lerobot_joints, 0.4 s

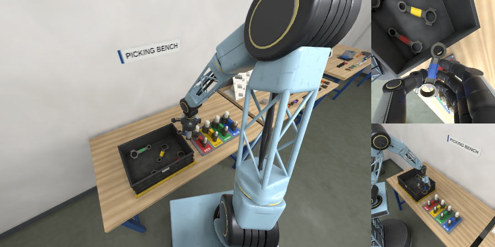R joints 12 19 25 130 -22 26 42, 564 90 979, 14 1 -99, 97 -18 14, 18, tips 0 -25 175, 30 21 177, 0 17 178, -30 16 177. Torso joints 519. Base. Camera 18 192 1670, 67 -10 -73, -15 -99 0
{"j1.pos": 11.8, "j2.pos": 19.3, "j3.pos": 25.4, "j4.pos": 130.3, "j5.pos": -22.4, "j6.pos": 25.8, "j7.pos": 41.7, "grip.pos": 12, "thumb_x.pos": 0.0, "thumb_y.pos": -24.6, "thumb_z.pos": 174.9, "index_x.pos": 30.3, "index_y.pos": 21.2, "index_z.pos": 177.5, "middle_x.pos": 0.0, "middle_y.pos": 16.8, "middle_z.pos": 177.9, "ring_x.pos": -30.3, "ring_y.pos": 15.6, "ring_z.pos": 177.2, "t1.pos": 518.9, "forward.pos": 0.0, "left.pos": 0.0, "turn_left.pos": 0.0}

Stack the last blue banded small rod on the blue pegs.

{"j1.pos": 27.1, "j2.pos": 23.3, "j3.pos": 34.0, "j4.pos": 126.6, "j5.pos": -22.1, "j6.pos": 28.9, "j7.pos": 10.7, "grip.pos": 2, "thumb_x.pos": 0.0, "thumb_y.pos": -1.4, "thumb_z.pos": 165.0, "index_x.pos": 30.3, "index_y.pos": 8.9, "index_z.pos": 173.4, "middle_x.pos": 0.0, "middle_y.pos": 0.3, "middle_z.pos": 171.7, "ring_x.pos": -30.3, "ring_y.pos": 4.4, "ring_z.pos": 172.4, "t1.pos": 519.0, "forward.pos": 0.1, "left.pos": 0.0, "turn_left.pos": 0.0}
